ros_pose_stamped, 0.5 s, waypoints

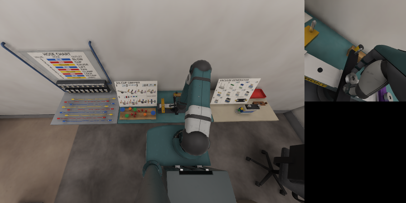R 475 -74 94, 0 0 -100, 98 -21 0, 18, tips 15 22 124, 15 67 126, 6 44 74. Head 0 62. Camera 4 173 1037, 47 0 -88, 0 -100 0
pose: {position: {x: 0.4749, y: -0.0737, z: 0.0937}, orientation: {x: 0.778, y: 0.629, z: 0.000, w: 0.000}}
gripper: {position: 0.0181}
thumb: {thumb_x: 0.0152, thumb_y: 0.0224, thumb_z: 0.1240}
index: {index_x: 0.0151, index_y: 0.0667, index_z: 0.1261}
middle: {middle_x: 0.0064, middle_y: 0.0443, middle_z: 0.0740}
head: {pan: 0.001, tilt: 1.083}

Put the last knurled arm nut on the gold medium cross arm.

pose: {position: {x: 0.4700, y: -0.0885, z: 0.1187}, orientation: {x: 0.778, y: 0.629, z: -0.001, w: 0.000}}
gripper: {position: 0.0236}
thumb: {thumb_x: 0.0153, thumb_y: 0.0202, thumb_z: 0.1240}
index: {index_x: 0.0152, index_y: 0.0727, index_z: 0.1251}
middle: {middle_x: 0.0064, middle_y: 0.0443, middle_z: 0.0731}
